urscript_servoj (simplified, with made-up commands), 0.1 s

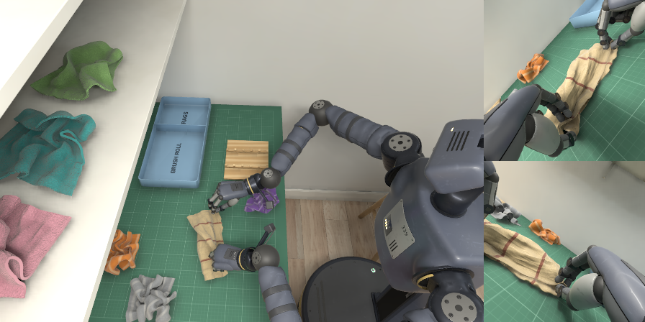R joints 67 54 -92 107 -11 -37 97, 630 -170 801, 55 21 -81, 79 19 58, 0, tips 16 42 123, 23 55 125, 6 55 124, -10 42 58, -22 41 52. L joints 73 29 -84 103 36 -65 61, 583 20 802, 13 -5 -99, -93 34 -14, 22, tips 15 -29 124, 24 -66 125, 7 -65 126, -10 -41 66, -22 -39 59. Torso joints 569. Base. Camera 513 447 1840, 3 -63 -78, -100 -4 0
right: servoj([1.1679, 0.9444, -1.6052, 1.8681, -0.1996, -0.6442, 1.6890])
right: rq_move(255)
right: set_thumb([0.016, 0.042, 0.123])
right: set_index([0.023, 0.055, 0.125])
right: set_middle([0.006, 0.055, 0.124])
right: set_ring([-0.010, 0.042, 0.058])
right: set_little([-0.022, 0.041, 0.052])
left: servoj([1.2733, 0.5114, -1.4735, 1.7961, 0.6362, -1.1357, 1.0694])
left: rq_move(197)
left: set_thumb([0.015, -0.029, 0.124])
left: set_index([0.024, -0.066, 0.125])
left: set_middle([0.007, -0.065, 0.126])
left: set_ring([-0.010, -0.041, 0.066])
left: set_little([-0.022, -0.039, 0.059])
set_torso([0.569])
set_base([0.000, 0.000, 0.0000])

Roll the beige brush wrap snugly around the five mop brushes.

right: rq_move(254)
right: set_thumb([0.015, 0.043, 0.122])
right: set_index([0.023, 0.054, 0.125])
right: set_middle([0.006, 0.054, 0.124])
right: set_ring([-0.011, 0.042, 0.058])
right: set_little([-0.021, 0.041, 0.052])
left: rq_move(196)
left: set_middle([0.007, -0.066, 0.126])
left: set_little([-0.021, -0.039, 0.060])
set_base([0.000, 0.000, -0.0002])
